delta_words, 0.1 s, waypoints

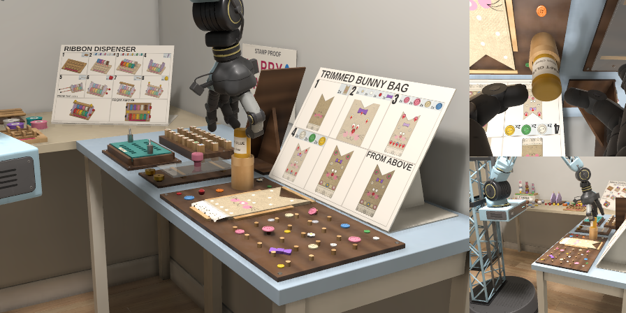R 19 295 1343, 19 96 20, -50 -8 86, 43, tips 0 -36 158, 30 98 175, 0 31 160, -30 98 175. Base. Camera 426, 0 26 97, 100 0 0

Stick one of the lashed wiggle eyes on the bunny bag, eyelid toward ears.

R right 1 up 20 tipaway 0 open 6t500499500i500516490m500504500r500516490 B499500500
